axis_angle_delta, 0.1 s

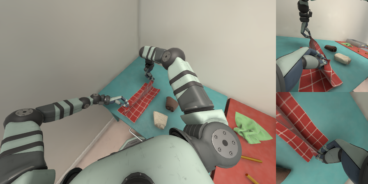R 526 -294 906, -64 -36 -68, 58 34 -74, 0, tips 14 35 105, 19 43 106, 3 41 105, -11 38 103. L 379 -33 906, -76 -48 -44, -51 86 -7, 0, tips 15 -43 104, 17 -55 105, 3 -43 107, -10 -43 102. Base. Head -20 58. Camera 120 -24 1490, 50 -18 -85, -34 -94 0

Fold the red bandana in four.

right position: 0.0 0.0 0.0; rotation: -0.88 0.24 -0.41 0.1; thumb: 0.1 1.8 -0.8; index: -0.3 -1.3 -0.6; middle: 0.1 -0.5 -0.2; ring: 0.0 0.1 0.0
left position: 0.1 0.0 0.0; rotation: 0.16 0.48 0.86 0.1; gripper: 0.0; thumb: -0.1 -1.2 -0.7; index: 0.0 0.7 -0.2; middle: 0.1 0.8 -0.4; ring: 0.0 0.0 0.0
base: 0.0 0.0 0.0
head: -0.1 0.0
